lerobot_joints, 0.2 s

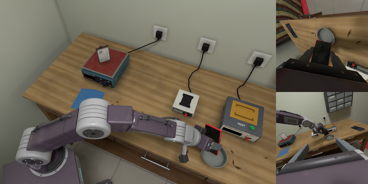R joints 56 -3 145 74 78 41, 364 -197 266, 73 60 -33, 62 -78 -4, 110. L joints -18 46 76 -23 17 68, 675 18 121, 67 -10 -73, -34 84 -43, 67. Torso joints 537. Camera 305 -163 888, 20 55 -81, 94 -35 -1
{"right_j1.pos": 56.0, "right_j2.pos": -2.8, "right_j3.pos": 145.4, "right_j4.pos": 74.3, "right_j5.pos": 78.1, "right_j6.pos": 40.7, "right_grip.pos": 100, "left_j1.pos": -18.0, "left_j2.pos": 46.1, "left_j3.pos": 75.8, "left_j4.pos": -23.0, "left_j5.pos": 16.7, "left_j6.pos": 68.1, "left_grip.pos": 61, "t1.pos": 537.3}

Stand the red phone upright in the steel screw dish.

{"right_j1.pos": 56.1, "right_j2.pos": -2.7, "right_j3.pos": 145.4, "right_j4.pos": 74.2, "right_j5.pos": 78.2, "right_j6.pos": 40.6, "right_grip.pos": 100, "left_j1.pos": -20.4, "left_j2.pos": 47.3, "left_j3.pos": 75.3, "left_j4.pos": -41.3, "left_j5.pos": 17.6, "left_j6.pos": 83.1, "left_grip.pos": 52, "t1.pos": 537.3}
